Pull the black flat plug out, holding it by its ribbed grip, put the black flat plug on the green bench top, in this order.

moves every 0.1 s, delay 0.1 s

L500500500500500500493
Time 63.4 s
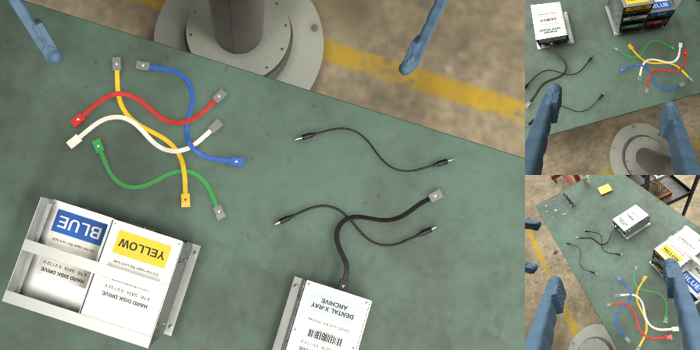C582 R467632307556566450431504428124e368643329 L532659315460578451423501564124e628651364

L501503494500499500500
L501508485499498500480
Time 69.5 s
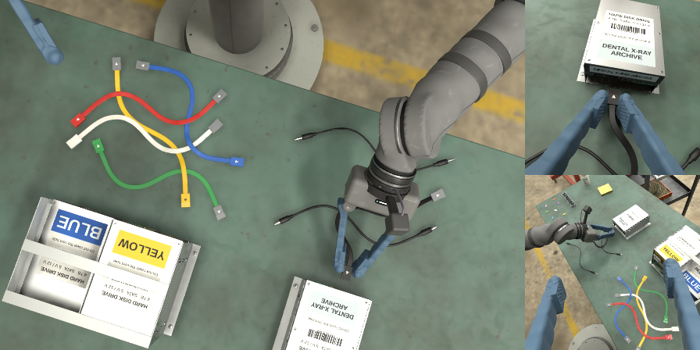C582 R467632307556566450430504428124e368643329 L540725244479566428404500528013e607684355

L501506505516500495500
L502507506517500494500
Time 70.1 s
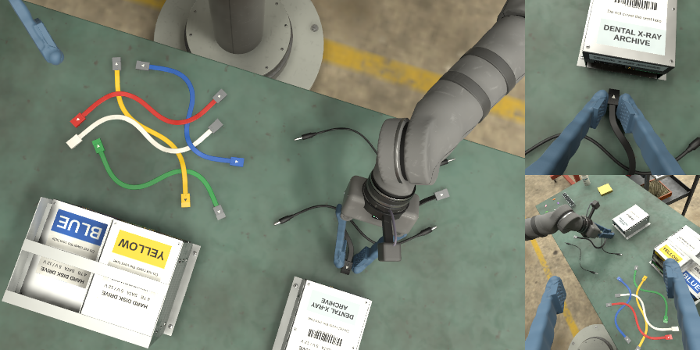C582 R467632307556566450430504428124e368643329 L541728247485584448404500528013e603675345

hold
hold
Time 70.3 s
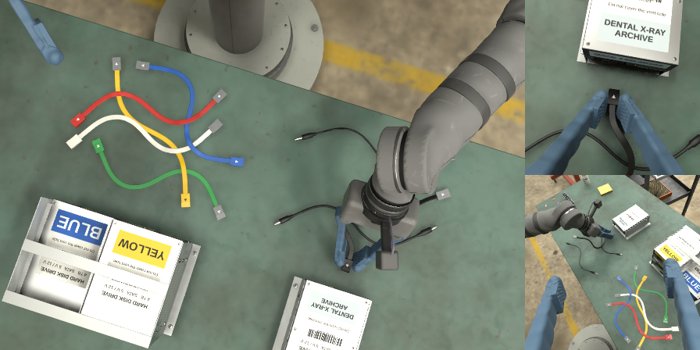C582 R467632307556566450430504428124e368643329 L541728247486587452404500528013e602674344

hold
hold
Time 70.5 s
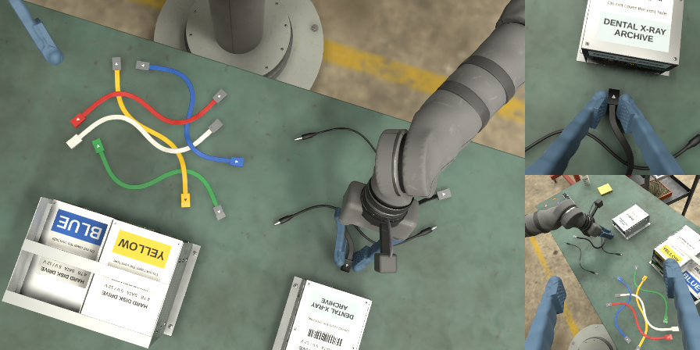C582 R467632307556566450430504428124e368643329 L541728247487587452404500528013e602674344

L500500500500500500522
hold
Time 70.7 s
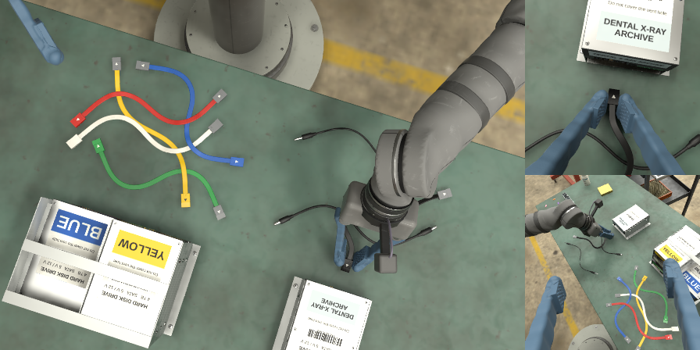C582 R467632307556566450430504428124e368643329 L541728247487587452404500528013e602674344

hold
hold
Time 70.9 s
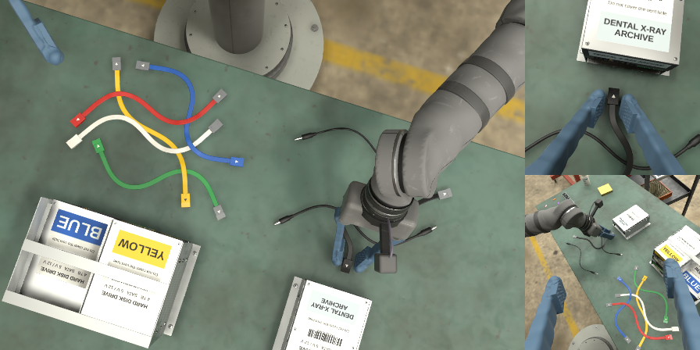C582 R467632307556566450431504428124e368643329 L541728247487587452404500528035e602673344

hold
hold
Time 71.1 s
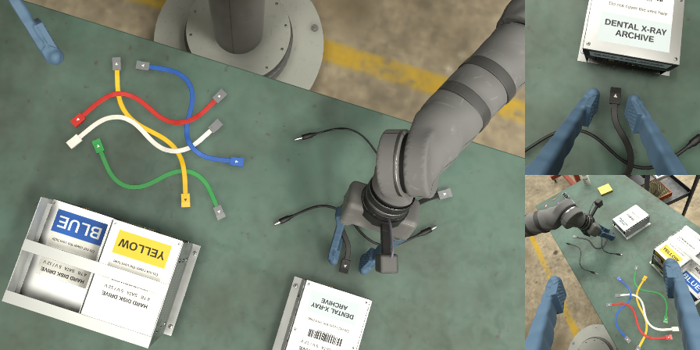C582 R467632307556566450430504428124e368643329 L541728247487587452404500528034e602673344

L500496501499500500500
L500487502497500501500
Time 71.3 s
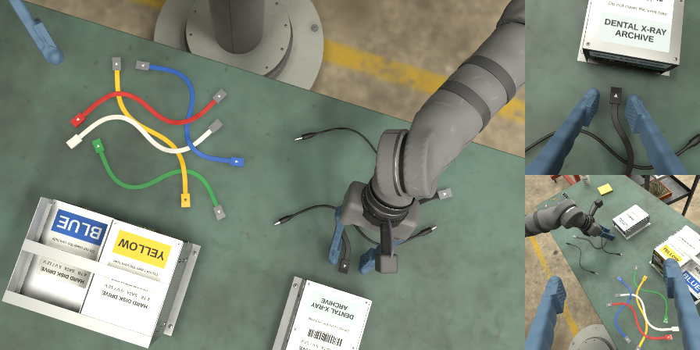C582 R467632307556566450430504428124e368643329 L541728247486587452404500528035e602673344

L502474506494500502536
L505462512491500503500
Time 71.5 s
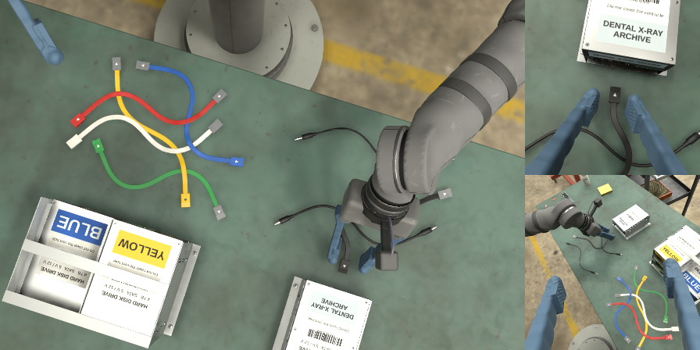C582 R467632307556566450430504428124e368643329 L541725248486585450404501528035e604673345

L506455519490500504500
L508453524489500504500
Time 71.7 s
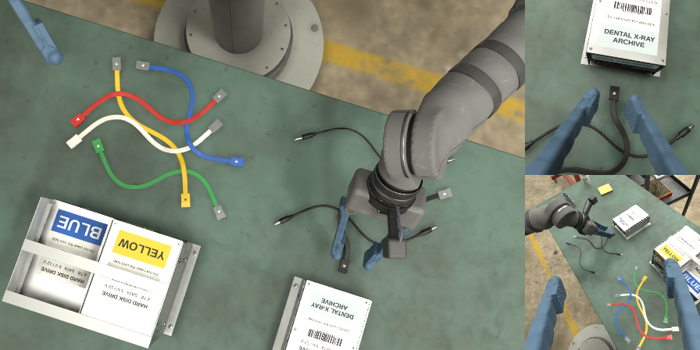C582 R467632307556566450431504428124e368643329 L542717251485582445404500528036e608671348

L508457526489500504500
L507462524490500503500
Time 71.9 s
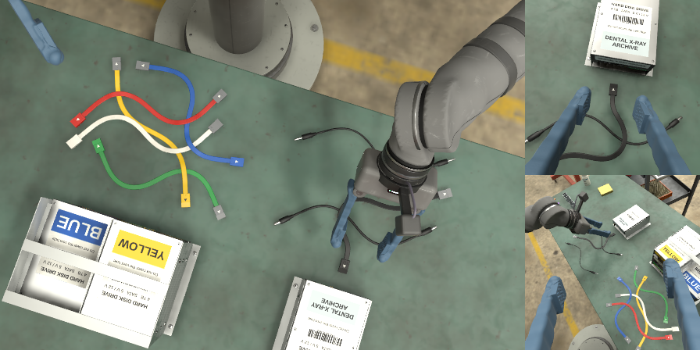C582 R467632307556566450431504428124e368643329 L543710255483578440404500528071e614670353

L506470519492500503500
L504477513495500502500
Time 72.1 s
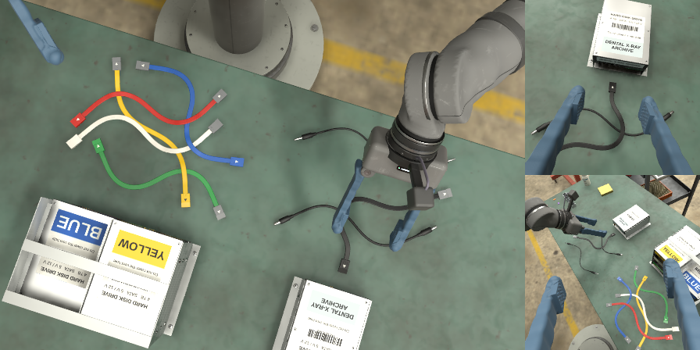C582 R467632307556566450431504428124e368643329 L544704259482574435404501527071e617669356

L503485508497500501500
hold
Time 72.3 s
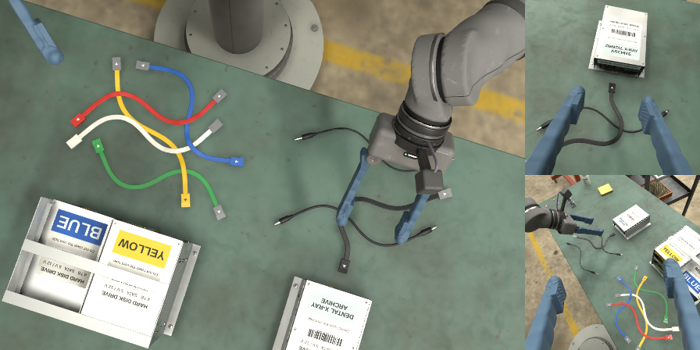C582 R467632307556566450431504428124e368643329 L545701261481573434404500527071e619668358

hold
L500499501
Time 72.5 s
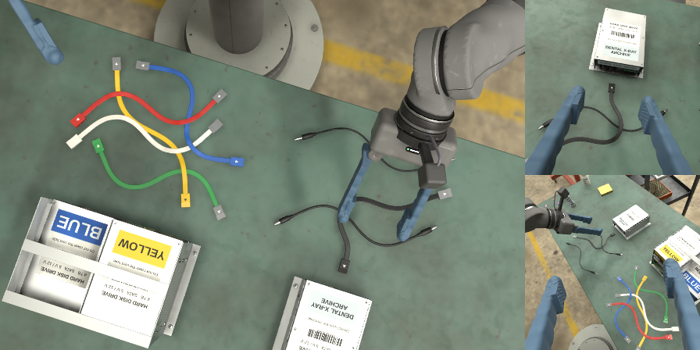C582 R467632307556566450430504428124e368643329 L545700261482572433404501527071e619668358

hold
hold
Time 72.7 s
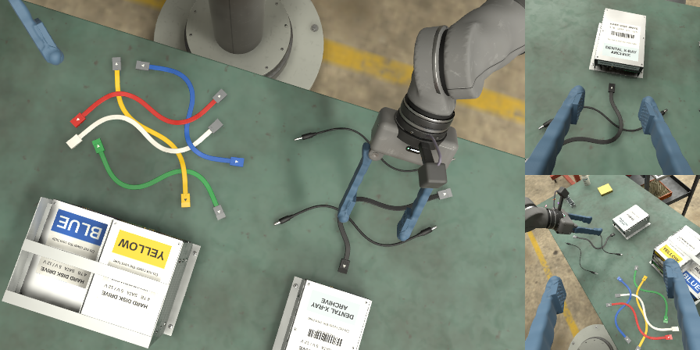C582 R467632307556566450430504428124e368643329 L545700261481572433404501527071e619668358

hold
hold
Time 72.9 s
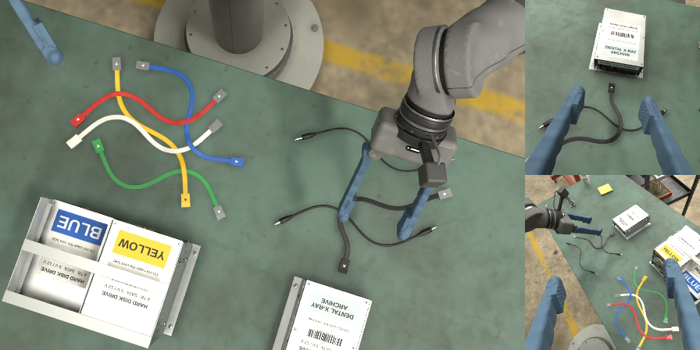C582 R467632307556566450430504428124e368643329 L545700261481572433404501527071e619668358

hold
hold
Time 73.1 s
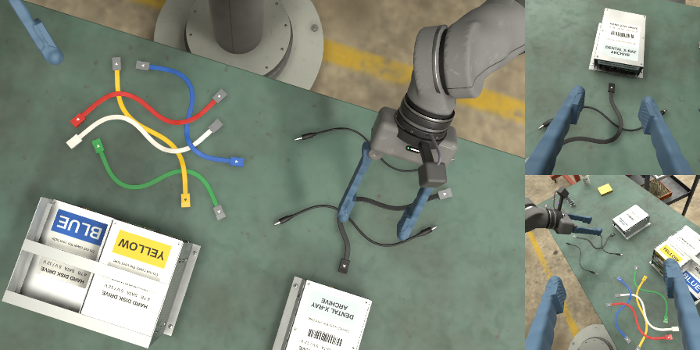C582 R467632307556566450430504428124e368643329 L545700261481572433404501527071e619668358

hold
hold
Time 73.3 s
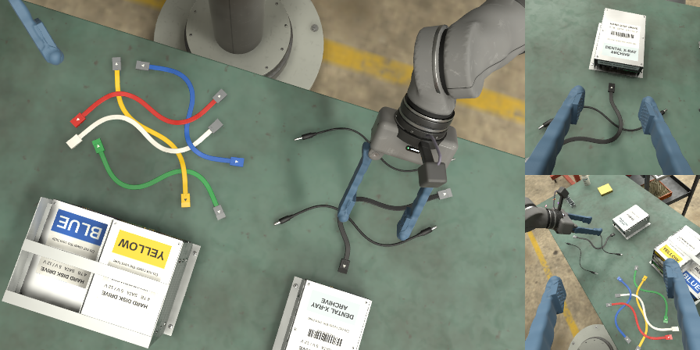C582 R467632307556566450430504428124e368643329 L545700261481572433404501527071e619668358

done
